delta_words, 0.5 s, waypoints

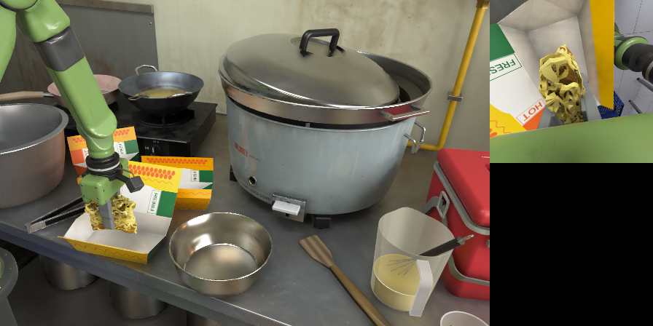R -271 541 682, 0 100 -1, -24 -1 -97, 22. Camera 605, 1 49 87, 100 -2 0

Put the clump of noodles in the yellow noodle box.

R right 1 down 33 away 1 ccw 1 close 1
